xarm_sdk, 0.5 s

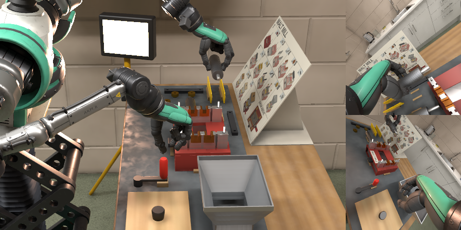R 415 -269 203, 0 0 -100, 82 57 0, 18, tips 15 31 124, 23 63 125, 6 64 125, -10 40 66, -21 39 60. L 566 135 222, 8 0 -100, -100 0 -8, 26, tips 15 -25 124, 24 -66 125, 6 -67 125, -10 -43 56, -22 -42 51. Base. Camera 385 -1299 858, 3 87 -49, 100 -4 0
right.set_servo_cartesian([415.0, -269.1, 202.9, -179.8, -0.1, 124.5])
right.set_gripper_position(157)
right.move_thumb(15.2, 30.8, 124.3)
right.move_index(23.4, 63.4, 125.0)
right.move_middle(5.7, 63.7, 125.0)
right.move_ring(-10.1, 40.2, 65.9)
right.move_little(-21.1, 38.8, 59.5)
left.set_servo_cartesian([566.2, 135.1, 222.4, -175.2, 0.0, -90.2])
left.set_gripper_position(234)
left.move_thumb(14.8, -25.1, 124.5)
left.move_index(24.5, -66.2, 125.4)
left.move_middle(5.7, -66.8, 124.7)
left.move_ring(-10.1, -43.2, 55.9)
left.move_little(-22.0, -41.6, 50.7)
base.move(0.0, 0.0, 0.0)

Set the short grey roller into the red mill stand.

right.set_servo_cartesian([414.6, -269.6, 202.9, -179.9, -0.1, 124.5])
right.set_gripper_position(162)
right.move_thumb(15.2, 31.3, 124.3)
right.move_ring(-10.2, 40.2, 66.0)
right.move_little(-21.6, 38.7, 59.9)
left.set_servo_cartesian([536.2, 29.2, 187.0, -178.8, 0.1, -89.9])
left.set_gripper_position(105)
left.move_thumb(18.1, -56.1, 113.3)
left.move_index(21.9, -49.0, 119.5)
left.move_middle(5.2, -52.5, 118.9)
left.move_ring(-10.2, -43.4, 55.8)
left.move_little(-21.7, -41.6, 50.6)
